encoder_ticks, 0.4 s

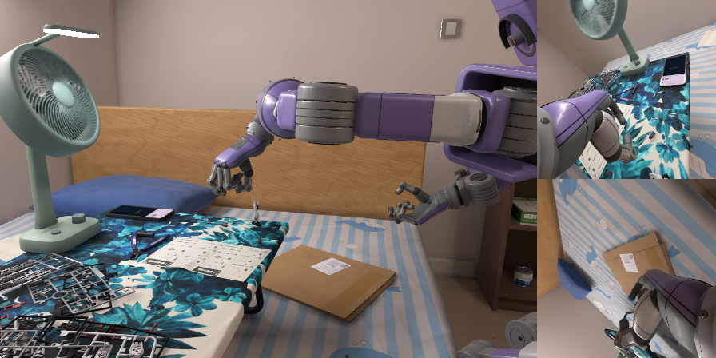R joints 117 34 -123 131 -23 -60 -88, 483 52 246, 63 73 25, 29 7 -95, 23, tips 17 21 107, 17 73 108, 6 43 74, -10 40 66. L joints -42 112 81 92 58 -100 110, 553 488 301, 2 0 -100, -3 -100 0, 10, tips 17 -30 107, 17 -66 108, 6 -44 74, -10 -40 66. Torso joints 188. Camera -267 903 563, 82 -51 -24, -53 -85 1
3378,2431,648,3535,1784,1364,1045,23,17,21,107,17,73,108,6,43,74,-10,40,66,1569,3320,2965,3095,2705,910,3300,10,17,-30,107,17,-66,108,6,-44,74,-10,-40,66,188

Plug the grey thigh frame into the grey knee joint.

3376,2430,647,3533,1781,1365,1046,23,17,21,107,17,73,108,6,43,74,-10,40,65,1531,3437,2919,2902,2762,915,3438,11,18,-30,107,17,-63,108,5,-44,74,-10,-40,67,189
